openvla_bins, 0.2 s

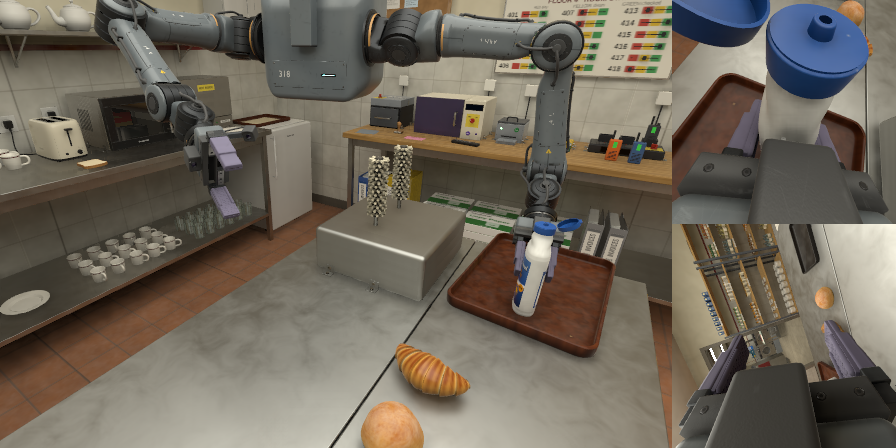R -177 -59 637, 50 67 -55, -21 71 68, 94. L 420 102 810, -35 81 -47, -91 -18 37, 49. Base. Camera 537, 0 -91 -42

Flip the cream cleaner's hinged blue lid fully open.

128 128 128 128 128 128 255 128 128 128 128 128 128 175 128 128 128
